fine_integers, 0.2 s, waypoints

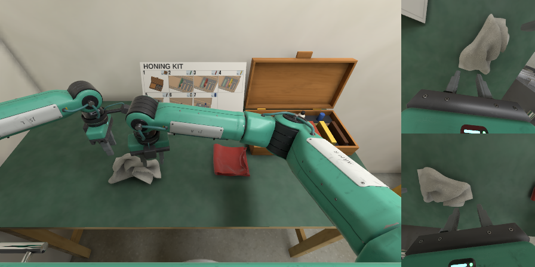R 474 159 908, -2 7 -100, 23 -97 -7, 43. L 535 320 903, -9 -2 -100, -98 -17 9, 39. Base. Head 0 48. Camera 133 5 1434, 66 0 -75, 0 -100 0
47356,15934,90767,-30532,-3612,163,4268,53483,31960,90269,23457,-19768,-883,3865,0,0,0,3,8459

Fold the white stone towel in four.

47475,16485,90671,-30488,-3611,117,4216,53574,32584,90323,23741,-19408,-1004,3691,-12,48,6,-1,8455
